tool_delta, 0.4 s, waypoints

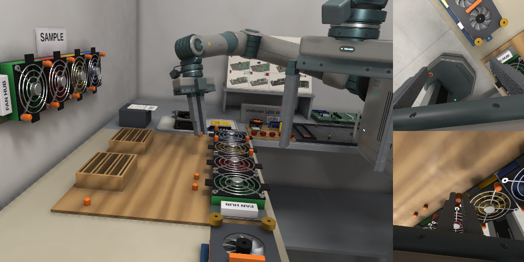R 30 289 913, 19 94 -27, 81 0 59, 13. L 216 159 446, 0 100 0, -84 0 55, 128. Base. Camera 385, 2 30 95, 100 -6 0

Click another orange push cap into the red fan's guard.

R433503538500499500487 L500500500 B500500500
